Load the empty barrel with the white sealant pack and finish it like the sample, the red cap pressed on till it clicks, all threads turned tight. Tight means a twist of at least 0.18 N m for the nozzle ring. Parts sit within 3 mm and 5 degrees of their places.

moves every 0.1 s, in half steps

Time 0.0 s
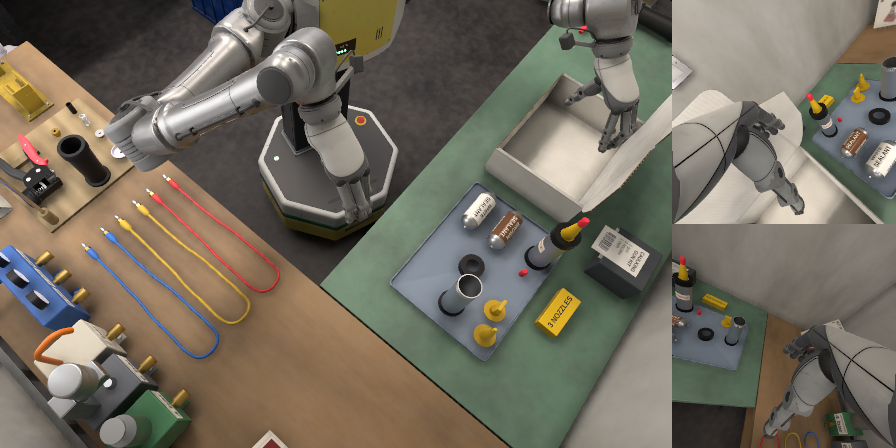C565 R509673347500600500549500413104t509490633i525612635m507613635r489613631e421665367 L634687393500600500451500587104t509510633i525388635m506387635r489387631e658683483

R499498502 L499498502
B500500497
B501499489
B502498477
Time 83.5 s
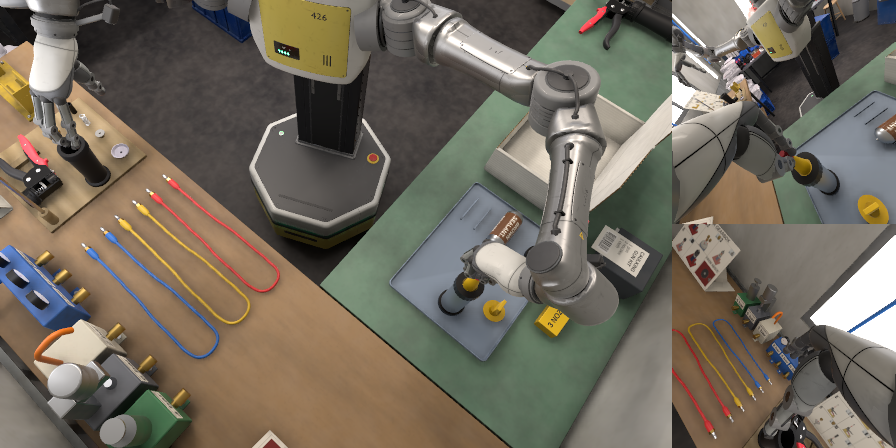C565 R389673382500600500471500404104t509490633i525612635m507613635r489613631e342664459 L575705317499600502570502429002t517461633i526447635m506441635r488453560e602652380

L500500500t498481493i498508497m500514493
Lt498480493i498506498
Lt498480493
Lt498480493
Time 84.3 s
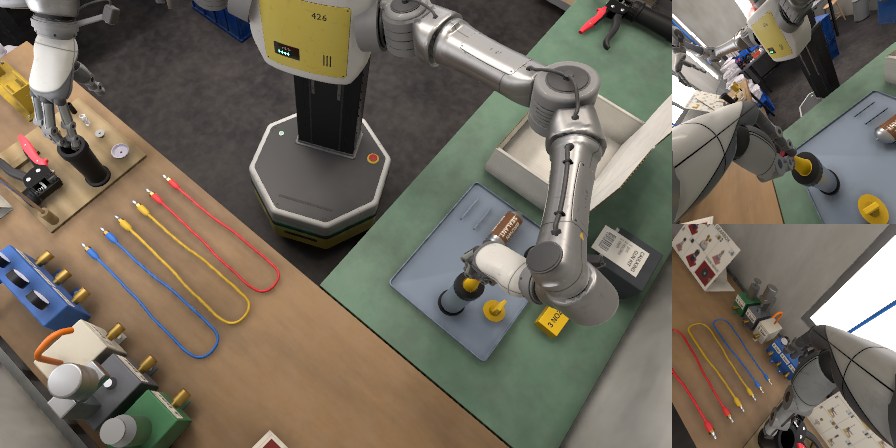C565 R389673381500600500471500404104t509490633i525612635m507613635r489613631e342664459 L575704317499600502570502429001t517461634i526448635m506440635r488453560e602652380

Lt500499500i499500500m499500500
L498498503t500501500i500499500
Lm500499500
L499482502i500499501
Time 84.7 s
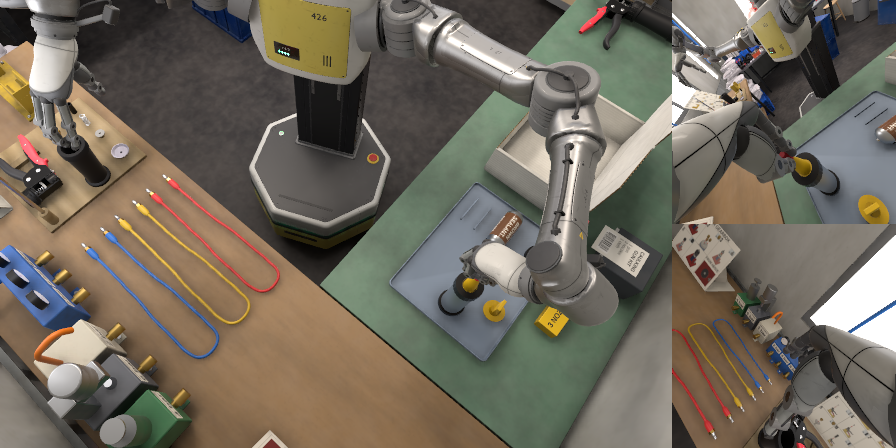C565 R389673381500600500471500404104t509490633i525612635m507613635r489613631e342664459 L575704317499600502570502429004t516464634i526448635m505439635r488453560e602652380

L501458503t500500499i500497501m500498500
L493436508t499504499i501491501m500495499r500501501
L484424516t499508500i500486501m501491500r500502505
L467430530t498511501i499488499m501489501r500501505e498468512
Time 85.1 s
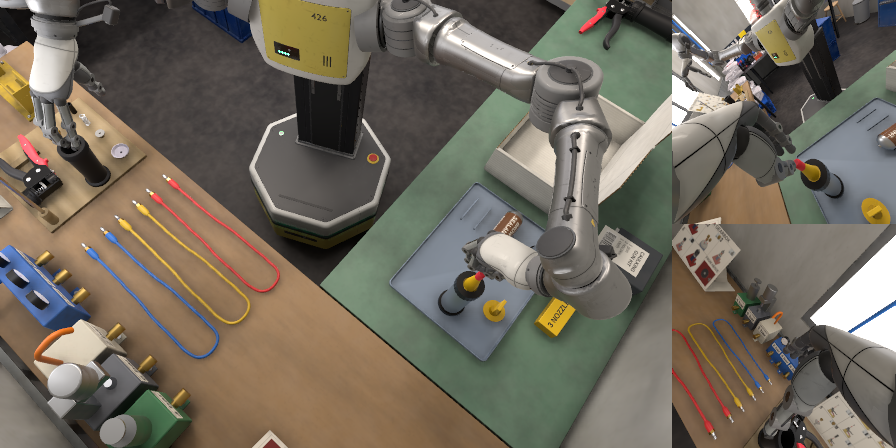C565 R389673381500600500471500404104t509490633i525612635m507613635r489613631e342664459 L574693318499600502570502429016t516468633i526439636m506433635r488454562e601648381

L449444547t498511500i499484499m501489500r501501506
L444460551t498511500i500485500m500490500r501501506
L452472544t498510500i500486500m500490500
L470484529i500492500m500494500r500501503
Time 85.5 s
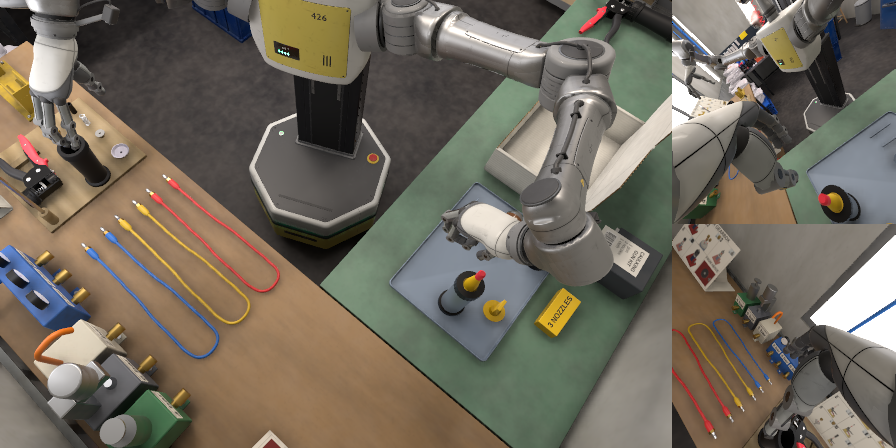C565 R389673381500600500471500404104t509490633i525612635m507613635r489613631e342664459 L564684327499600501570501428046t513482634i526420636m506419635r489456570e604643386

L485494515t500502500
Lt500499500
Lt500498500
hold
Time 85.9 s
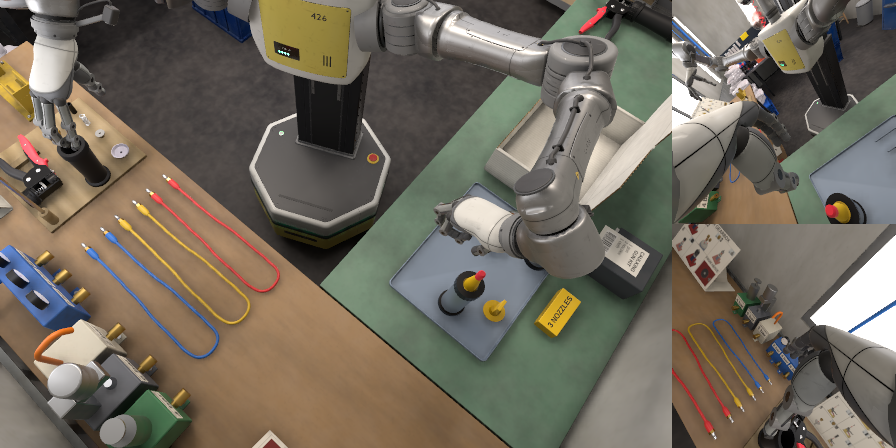C565 R389673381500600500471500404104t509490633i525612635m507613635r489613631e342664459 L562684328499600502570502429051t513483634i526417635m507416635r489456571e605643387

L501498503
hold
L503498504
hold
hold
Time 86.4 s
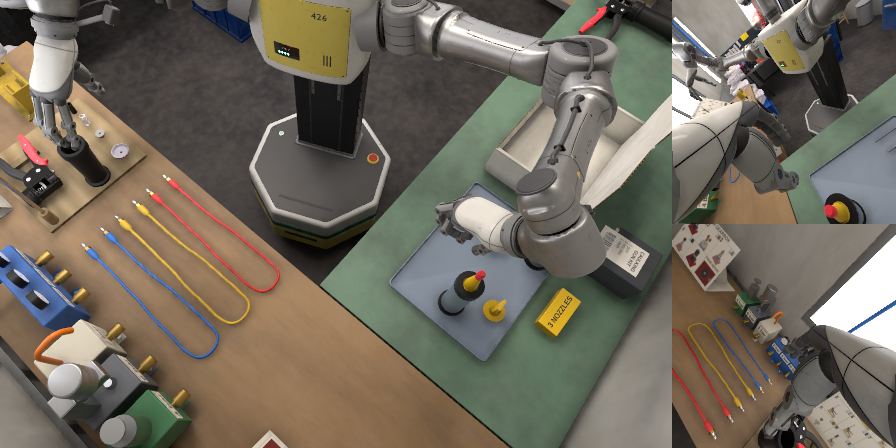C565 R389673381500600500471500404104t509490633i525612635m507613635r489613631e342664459 L562684328499600502570502429050t513482634i526417635m507416635r489456571e605643387

hold
hold
hold
hold
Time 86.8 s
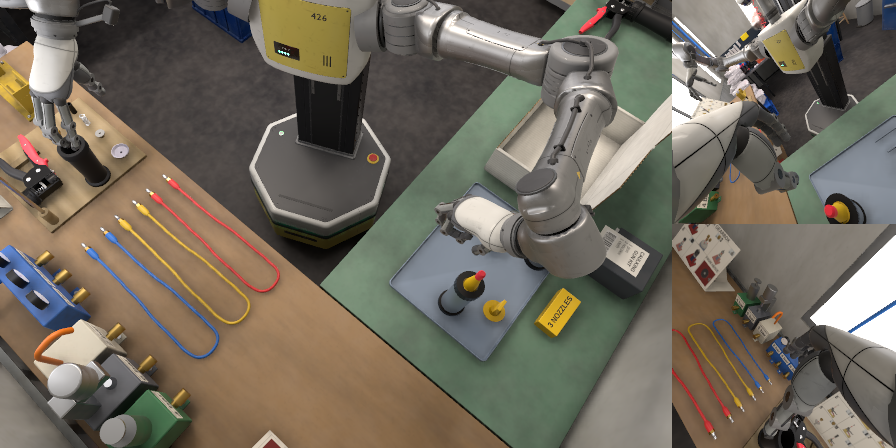C565 R389673381500600500471500404104t509490633i525612635m507613635r489613631e342664459 L562684328499600502570502429050t513482634i526417635m507416635r489456571e605643387

hold
hold
hold
hold
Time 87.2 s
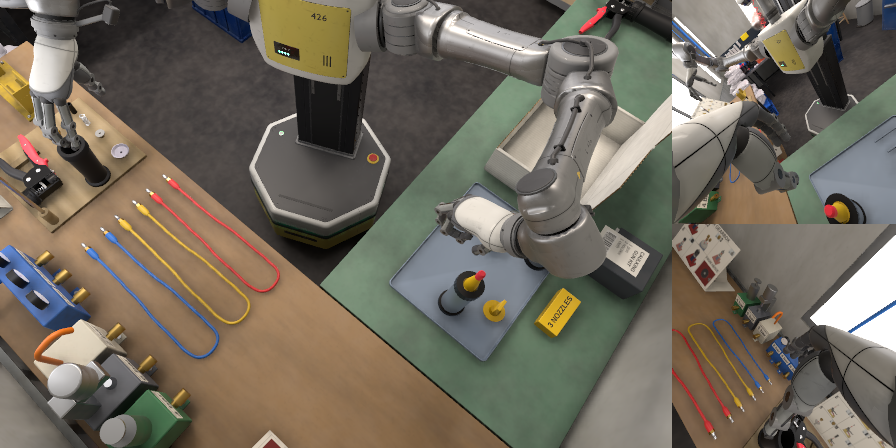C565 R389673381500600500471500404104t509490633i525612635m507613635r489613631e342664459 L562684328499600502570502429050t513482634i526417635m507416635r489456571e605643387

done
